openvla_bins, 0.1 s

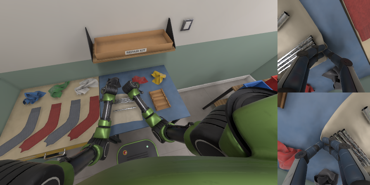R -35 10 913, -3 44 90, -52 76 -38, 0, tips 0 -7 146, 12 4 147, -12 4 147. L -255 49 888, -3 44 90, -85 -48 21, 0, tips 0 7 146, 12 -4 147, -12 -5 148. Base. Camera 1604, 0 -52 -85

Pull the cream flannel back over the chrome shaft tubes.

128 129 127 131 127 128 0 128 128 128 128 128 128 128 128 128 128 129 127 132 127 128 0 128 128 128 128 128 128 128 128 128 128 128 128
